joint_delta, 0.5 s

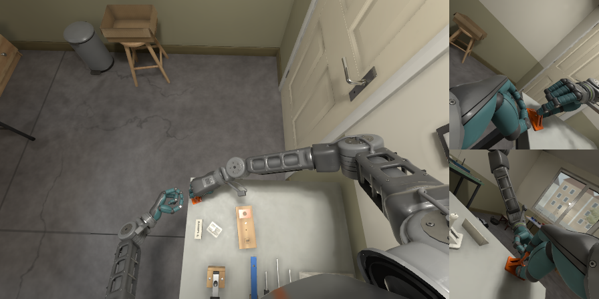R joints 31 37 -81 88 121 -17 -89, 372 6 27, 8 40 -91, 17 90 41, 7, tips 15 31 124, 16 60 125, 7 45 64, -10 42 57. L joints 5 17 -28 56 121 -58 -40, 387 52 10, -36 -91 -20, -93 35 4, 0, tips 18 -39 106, 19 -54 108, 7 -44 67, -10 -42 60. Torso joints 485. Base. Camera 209 -28 844, 31 -18 -93, -50 -87 0

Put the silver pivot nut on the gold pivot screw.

R499499501499501499498493t501506498i501494498m500500500r500500500 L500500500501500500500500t500497498i501502499m500500500r500500499 B500500500
